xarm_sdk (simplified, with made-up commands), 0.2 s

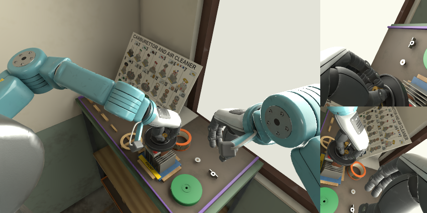R 477 -239 266, 0 0 -100, 76 66 0, 22, tips 15 28 125, 24 65 125, 7 66 126. L 520 -76 165, 19 17 -97, -79 61 -5, 3, tips 19 -39 122, 23 -56 123, 5 -59 124. Base. Camera 160 -263 620, 67 38 -64, 52 -85 4
right.set_servo_cartesian([477.3, -239.0, 265.8, 180.0, 0.1, 130.9])
right.set_gripper_position(198)
right.move_thumb(15.0, 28.1, 124.8)
right.move_index(24.0, 65.2, 125.3)
right.move_middle(6.6, 65.6, 125.8)
left.set_servo_cartesian([520.4, -75.5, 164.9, -177.2, 14.2, -126.9])
left.set_gripper_position(28)
left.move_thumb(19.3, -39.3, 122.3)
left.move_index(23.3, -56.4, 123.5)
left.move_middle(5.4, -58.5, 124.3)
base.move(0.0, 0.0, 0.0)

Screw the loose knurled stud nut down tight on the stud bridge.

right.set_servo_cartesian([478.1, -239.1, 265.1, 180.1, 0.1, 130.9])
right.set_gripper_position(201)
right.move_thumb(15.2, 28.1, 124.8)
right.move_index(24.0, 65.1, 125.4)
right.move_middle(6.6, 65.5, 125.8)
left.set_servo_cartesian([522.2, -74.8, 166.0, -177.2, 14.2, -153.4])
left.set_gripper_position(0)
left.move_thumb(16.3, -56.3, 115.3)
left.move_index(22.3, -49.4, 121.5)
left.move_middle(5.7, -47.4, 119.2)
base.move(0.1, 0.1, 0.0)
